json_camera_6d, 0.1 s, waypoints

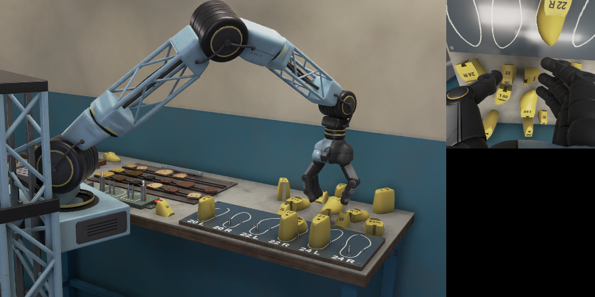R 320 139 1614, -3 97 23, -86 -14 49, 65, tips 0 -45 176, 30 43 178, 0 43 178, -30 43 178. Base. Camera 594, 3 -97 -23
{"arm": {"position": [0.320, 0.139, 1.614], "rotation": [-0.506, 0.184, -0.843, -0.862, -0.142, 0.486], "gripper": 0.065, "thumb": [0.000, -0.045, 0.176], "index": [0.030, 0.043, 0.178], "middle": [0.000, 0.043, 0.178], "ring": [-0.030, 0.043, 0.178]}, "base": [0.000, 0.000, 0.000]}

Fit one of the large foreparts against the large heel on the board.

{"arm": {"position": [0.351, 0.121, 1.700], "rotation": [-0.517, 0.194, -0.834, -0.856, -0.137, 0.499], "gripper": 0.065, "thumb": [0.000, -0.046, 0.176], "index": [0.030, 0.044, 0.178], "middle": [0.000, 0.043, 0.178], "ring": [-0.030, 0.044, 0.178]}, "base": [0.000, 0.000, 0.000]}
